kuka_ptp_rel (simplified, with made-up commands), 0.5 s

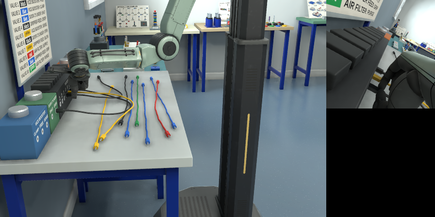R joints -23 17 76 -52 -101 108, 598 26 901, 19 -24 -95, 2 -97 24, 0, tips 22 44 128, 25 64 132, 8 53 84, -13 49 75. Torso joints 768. Base. Camera 277 1443 1357, -3 -94 -35, -100 4 -1

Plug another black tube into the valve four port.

PTP_REL {A1 -1.46, A2 -3.28, A3 4.27, A4 -0.31, A5 -1.77, A6 0.35}
GRIP(0.3)
SET_thumb({thumb_x -0.5, thumb_y 2.9, thumb_z -0.7})
SET_index({index_x -0.2, index_y -1.9, index_z -0.4})
SET_ring({ring_x 0.0, ring_y 0.0, ring_z -1.8})
SET_base({forward 1.1, left 0.0, turn_left -0.07})
